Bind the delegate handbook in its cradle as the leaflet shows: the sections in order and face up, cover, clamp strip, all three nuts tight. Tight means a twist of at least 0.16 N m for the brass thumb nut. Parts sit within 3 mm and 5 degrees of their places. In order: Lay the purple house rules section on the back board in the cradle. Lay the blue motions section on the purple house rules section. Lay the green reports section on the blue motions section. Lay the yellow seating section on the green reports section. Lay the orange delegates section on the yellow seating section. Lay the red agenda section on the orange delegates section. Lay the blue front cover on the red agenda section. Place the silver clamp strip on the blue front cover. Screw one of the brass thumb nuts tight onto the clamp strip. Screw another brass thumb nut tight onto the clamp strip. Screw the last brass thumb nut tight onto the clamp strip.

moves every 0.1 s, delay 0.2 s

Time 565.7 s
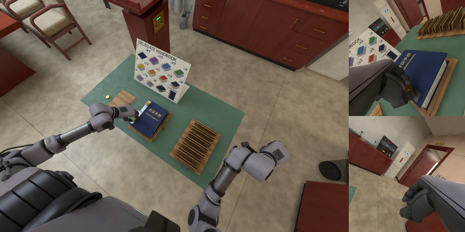C567 R613647269537591517583459537015t515531625i522561625m505562625r488562621l469563610e530652197 L437682319500600500411500454014t516468624i522437625m505440625r488457556l472460551e367610247

L501500499499513500500
hold
Lt499464483i499517493
Lt499465483
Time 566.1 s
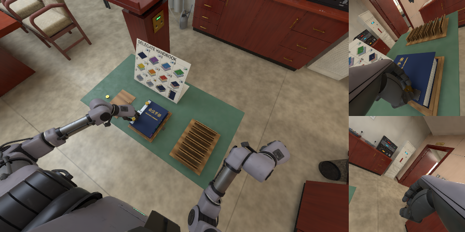C567 R613647269537591517583459538015t515531625i522561625m505562625r488562621l469563610e530652197 L437682319501600500404501474015t515468624i522439625m505438625r488457556l472460551e367609252

Lt498473488i499513495m500513494
L500499501t499490497i500504498m500505498
L500499502t500501500i500499500m500499500
L500497502
L500496501500497500500t499500500m500499500
L499497501500481501500t499500500i500499500m500499500
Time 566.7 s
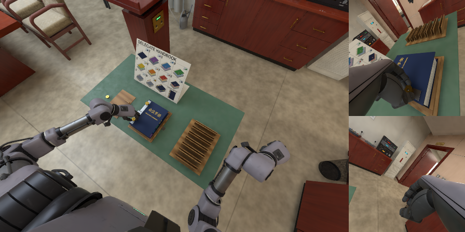C567 R613647269537591517583459538015t515531625i522561625m505562625r488562621l469563610e530652197 L437682319500600500403500474018t516470624i522437625m505437625r488457556l472460551e367609253

L499499500500463501500t499501499i500497500m500497500
L501501498500453500500t499506499i501493500m500494500r500501503l500501502
L501501499501451500500t500506500i501492500m500494500r500502506l500501504
L501500501501449500500i500495500r500502507l500501504
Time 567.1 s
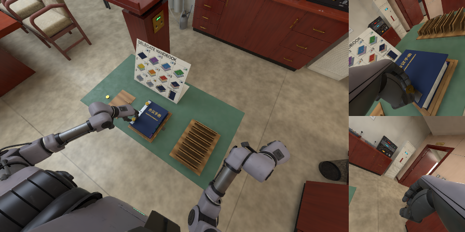C567 R613647269537591517583459538015t515531625i522561625m505562625r488562621l469563610e530652197 L437681319500600499418499443022t515472624i522435625m505435625r488457556l472460551e366609248

L500500501501449500500t500501500i500499500m500499500r500501505l500501505
L500500500501449501500i500502500r500500504l500501504
L500500499500450501500t500498500i500501500m500501500r500500503l500501504
L502502499500467501500t500495500i500504500m500504500
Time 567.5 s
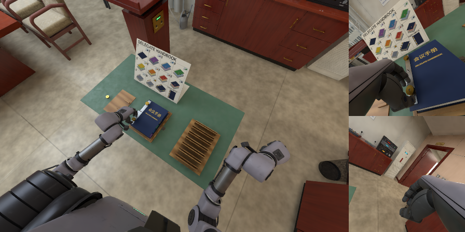C567 R613647269537591517583459538015t515531625i522561625m505562625r488562621l469563610e530652197 L436681319501600500475500403033t515477624i523429625m505430625r489460564l473462556e381631229

L500503501500486501500t500492500i499507500m500508500
L498503501t500490500i499509500m500510500
L498502500500500501500t500495500i500505500m500505500
L501502500500507501500t500503500i500505500m500504500
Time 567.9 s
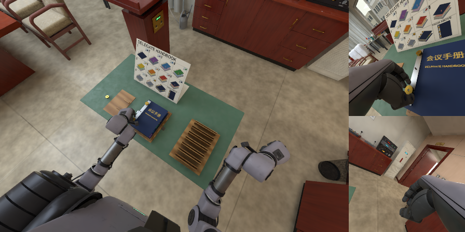C567 R613647269537591517583459538015t515531625i522561625m505562625r488562621l469563610e530652197 L437682319501600500514500401022t515472624i522435625m505436625r489460566l473462559e405646222

L501502500500515500500t501486496i499507498m500506497r500500499l500500499
L500501500500520500500t504469488i499515494m500514493r500500497l500500497
L500501499500521500500t506456477i498520490m500518489
L500500499500520500500t505458478i498521490r500500497l500500498
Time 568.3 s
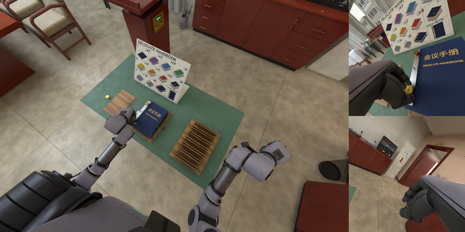C567 R613647269537591517583459538015t515531625i522561625m505562625r488562621l469563610e530652197 L437682319500600500500500400017t515471624i522438626m505441625r489460566l473462559e401644222

L501499500500520499500i498524491m500518491r500500497l500500498
L501499500500520499500t503461479i498525490l500500498
L502499500500519499500r500500497l500500498
L502500500500513500500t500463481l500499498
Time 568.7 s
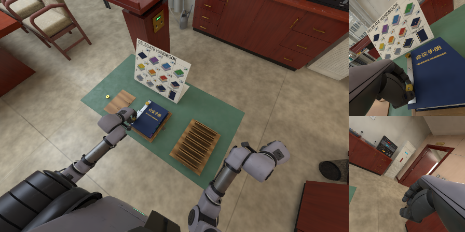C567 R613647269537591517583459538015t515531625i522561625m505562625r488562621l469563610e530652197 L436682319500600500472500404014t519467624i522436626m505442624r489460561l473462555e387636226

Lt498464482i498524490m500516491r500499497l500499498
Lt496466484m500515492r500499497l500499498
L503499500499501499500t496467485i498523491m500514493l500499498
Lt495468485i498522491m500513493r500499498
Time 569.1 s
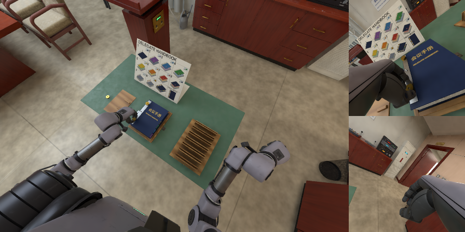C567 R613647269537591517583459538015t515531625i522561625m505562625r488562621l469563610e530652197 L436682319499600501458500409013t521467623i522436626m505443624r488459558l473461553e380629230

Lt495469486l500499499
Lt497475490i499517494m500510495
Lt498490497i500507498m500504498
Lt501500500i500499500m500499500r500501501l500501500
Lt500500499
L502499499t499500500i500499500m500499500
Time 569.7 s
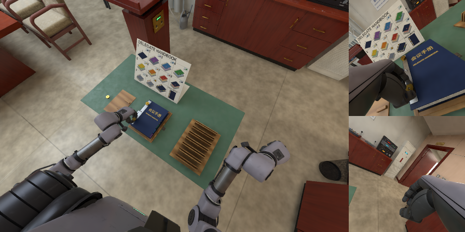C567 R613647269537591517583459538015t515531625i522561625m505562625r488562621l469563610e530652197 L436682319500600500458500409014t521468624i522436626m505443625r488458556l472460551e379629230

Lt499500500m500499500
Lt499502500i500498500m500497500
Lt498505500i501494500m500491500r500500502l500500502
Lt495510500i501492500m500485500r500501505l500501505
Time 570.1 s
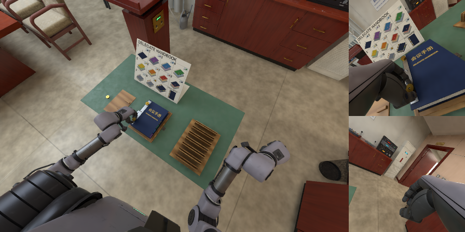C567 R613647269537591517583459538015t515531625i522561625m505562625r488562621l469563610e530652197 L436682319500600500457500410018t521470624i522434626m505441625r488459557l472461551e379628231

Lt496508500m500485499r500501505
Lt497504500i500498499m500493500r500501506l500501505
Lt498501500m500500501r500500505l500501504
Li500501500
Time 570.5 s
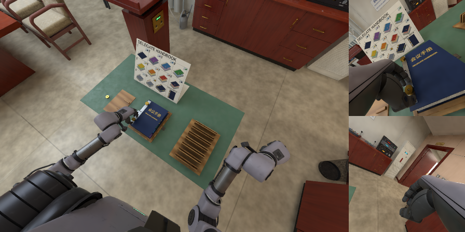C567 R613647269537591517583459538015t515531625i522561625m505562625r488562621l469563610e530652197 L437682319500600500457500410037t517479624i523426626m505427625r489460561l473462555e379629231

hold
L500498500
L500493500
L499487501
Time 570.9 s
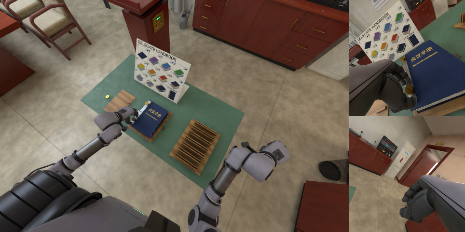C567 R613647269537591517583459538015t515531625i522561625m505562625r488562621l469563610e530652197 L437682319500600500457500410038t515480624i523427625m505427626r489460566l473463559e379629231

L491487508500495500500
L480490516500490500500
L468498526500484500500
L459504532500480501500
